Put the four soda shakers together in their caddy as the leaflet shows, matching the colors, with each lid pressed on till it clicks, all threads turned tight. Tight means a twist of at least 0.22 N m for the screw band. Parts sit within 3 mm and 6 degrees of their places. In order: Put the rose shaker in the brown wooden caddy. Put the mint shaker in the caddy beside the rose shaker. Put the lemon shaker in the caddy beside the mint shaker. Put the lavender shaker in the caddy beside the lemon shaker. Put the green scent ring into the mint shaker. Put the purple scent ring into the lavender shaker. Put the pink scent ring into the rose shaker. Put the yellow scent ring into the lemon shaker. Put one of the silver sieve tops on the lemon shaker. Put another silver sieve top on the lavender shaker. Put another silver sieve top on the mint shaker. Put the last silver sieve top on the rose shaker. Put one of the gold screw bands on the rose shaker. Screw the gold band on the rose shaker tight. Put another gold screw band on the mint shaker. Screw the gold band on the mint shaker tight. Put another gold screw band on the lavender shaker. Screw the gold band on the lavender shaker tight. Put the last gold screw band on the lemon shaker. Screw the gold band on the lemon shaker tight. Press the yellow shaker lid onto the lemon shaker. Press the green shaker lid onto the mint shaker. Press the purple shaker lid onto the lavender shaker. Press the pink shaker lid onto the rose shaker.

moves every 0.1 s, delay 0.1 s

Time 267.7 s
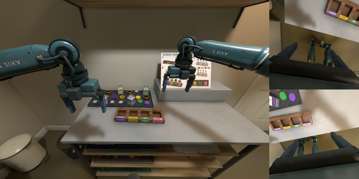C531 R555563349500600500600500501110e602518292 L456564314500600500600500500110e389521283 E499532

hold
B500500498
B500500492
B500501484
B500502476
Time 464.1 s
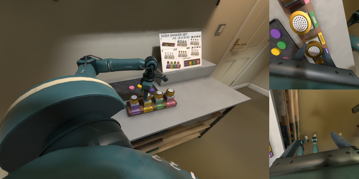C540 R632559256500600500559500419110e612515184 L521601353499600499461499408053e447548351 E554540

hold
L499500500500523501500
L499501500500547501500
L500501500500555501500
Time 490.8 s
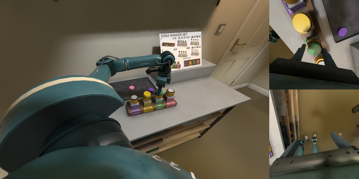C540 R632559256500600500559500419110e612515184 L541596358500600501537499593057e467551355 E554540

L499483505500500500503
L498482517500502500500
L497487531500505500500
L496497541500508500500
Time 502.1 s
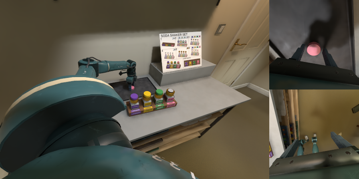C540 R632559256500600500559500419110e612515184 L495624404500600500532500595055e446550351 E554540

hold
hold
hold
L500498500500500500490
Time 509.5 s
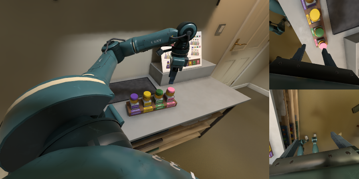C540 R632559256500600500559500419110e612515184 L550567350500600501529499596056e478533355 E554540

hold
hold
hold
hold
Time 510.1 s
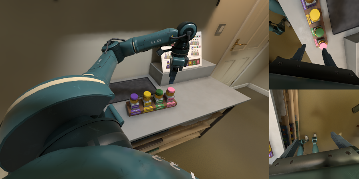C540 R632559256500600500559500419110e612515184 L550567350500600501529499596056e478533355 E554540

done
